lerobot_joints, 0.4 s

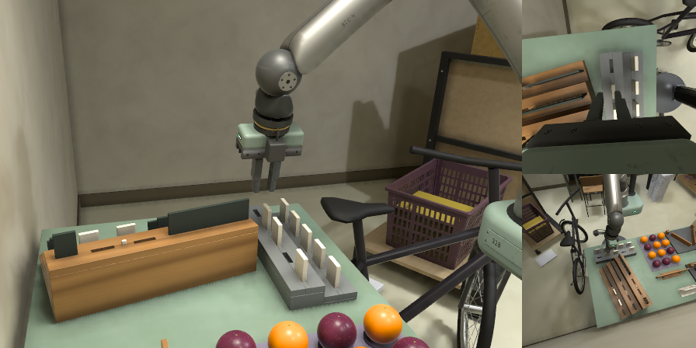R joints 40 34 26 103 145 -47 96, 524 -223 130, 1 -20 -98, -100 0 -1, 20. Torso joints 538. Camera 811 606 501, -30 -88 -37, -95 30 4
{"j1.pos": 39.6, "j2.pos": 33.8, "j3.pos": 25.5, "j4.pos": 103.0, "j5.pos": 145.0, "j6.pos": -47.2, "j7.pos": 96.0, "grip.pos": 18, "t1.pos": 538.4}

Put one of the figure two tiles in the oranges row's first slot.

{"j1.pos": 39.4, "j2.pos": 34.1, "j3.pos": 24.6, "j4.pos": 105.4, "j5.pos": 143.8, "j6.pos": -44.7, "j7.pos": 97.3, "grip.pos": 18, "t1.pos": 538.4}
